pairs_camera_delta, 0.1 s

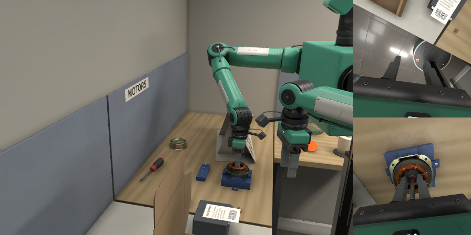R 259 195 1407, 0 95 32, -27 31 -91, 22. L 306 138 913, -1 95 32, -1 -32 95, 51. Base. Camera 1563, 0 -95 -32

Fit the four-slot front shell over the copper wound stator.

R: position x=+0 y=-20 z=-7 rotation rx=+0.0 ry=+0.0 rz=-0.1 | L: position x=+0 y=+0 z=+0 | base forward=+0 left=+0 turn_left=+0.0
